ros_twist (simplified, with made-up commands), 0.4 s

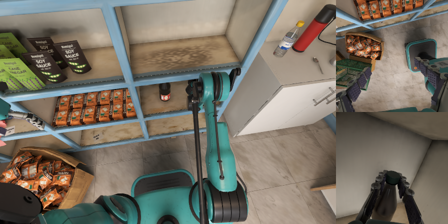R 830 -343 760, 92 -38 -11, -38 -93 0, 29. L 353 449 994, 0 0 -100, 0 -100 0, 116. Camera 42 -11 1510, 50 -8 -86, -16 -99 0

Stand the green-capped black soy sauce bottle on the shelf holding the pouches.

right_twist: {linear: {x: -0.115, y: 0.090, z: 0.011}, angular: {x: -0.01, y: 0.00, z: -0.25}}
right_gripper: {position: 0.001}
left_twist: {linear: {x: 0.000, y: 0.000, z: 0.000}, angular: {x: 0.00, y: 0.00, z: 0.00}}
left_gripper: {position: 0.116}
